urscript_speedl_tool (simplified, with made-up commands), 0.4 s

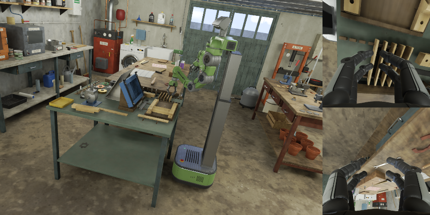R 480 579 2634, -20 91 38, -89 0 -47, 48, tips 18 -32 147, 18 32 146, -18 32 146, -18 -32 146. L 207 752 2158, -9 99 -8, -100 -8 3, 12, tips 18 14 147, 18 -14 147, -18 -14 146, -18 14 147. Base. Camera 833, 6 39 92, 99 -14 0

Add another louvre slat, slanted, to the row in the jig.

right: speedl(in_tool([0.000, 0.000, 0.000, 0.00, 0.00, 0.00]), a=5)
right: rq_move(157)
right: set_thumb([0.000, 0.000, 0.000])
right: set_index([0.000, 0.000, 0.000])
right: set_middle([0.000, 0.000, 0.000])
right: set_ring([0.000, 0.000, 0.000])
left: speedl(in_tool([-0.084, -0.018, 0.053, 0.14, -0.13, 0.35]), a=5)
left: rq_move(230)
left: set_thumb([0.000, 0.000, 0.000])
left: set_index([0.000, 0.000, 0.000])
left: set_middle([0.000, 0.000, 0.000])
left: set_ring([0.000, 0.000, 0.000])
set_base([0.000, 0.000, 0.000])
